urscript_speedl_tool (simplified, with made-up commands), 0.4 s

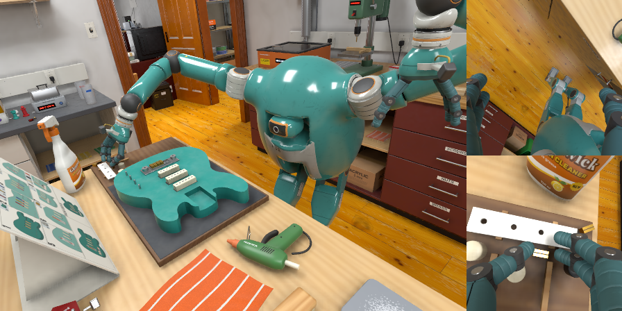R -523 484 941, -50 82 -27, -73 -24 64, 23, tips 0 -20 145, 12 19 147, -12 19 147. L 361 263 570, 0 100 0, -99 0 13, 126, tips 0 75 145, 12 -74 147, -12 -74 147. Base. Camera 1397, -5 48 88, 99 11 0

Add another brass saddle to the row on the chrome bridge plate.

right: speedl(in_tool([-0.012, -0.007, 0.021, 0.00, 0.00, 0.00]), a=5)
right: rq_move(209)
right: set_thumb([0.000, 0.000, 0.000])
right: set_index([0.000, 0.000, 0.000])
right: set_middle([0.000, 0.000, 0.000])
left: speedl(in_tool([0.000, 0.000, 0.000, 0.00, 0.00, 0.00]), a=5)
left: rq_move(0)
left: set_thumb([0.000, 0.000, 0.000])
left: set_index([0.000, 0.000, 0.000])
left: set_middle([0.000, 0.000, 0.000])
set_base([0.000, 0.000, 0.000])
